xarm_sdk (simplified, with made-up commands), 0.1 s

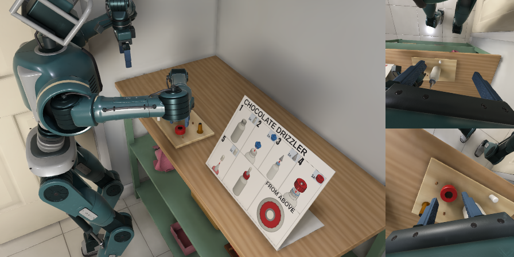R 439 -55 63, 0 0 -100, -77 64 0, 54. L 275 88 310, 0 0 -100, 0 100 0, 110. Base. Camera 103 -1169 965, 26 73 -63, 94 -33 0
right.set_servo_cartesian([439.4, -55.3, 62.9, -180.0, -0.3, -129.5])
right.set_gripper_position(419)
left.set_servo_cartesian([275.0, 88.1, 309.9, -180.0, 0.1, -180.0])
left.set_gripper_position(850)
base.move(0.0, 0.0, 0.0)

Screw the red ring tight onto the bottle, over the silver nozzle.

right.set_servo_cartesian([439.9, -55.6, 60.1, -180.0, -0.2, -129.5])
left.set_servo_cartesian([274.9, 88.0, 309.5, -180.0, 0.1, -180.0])
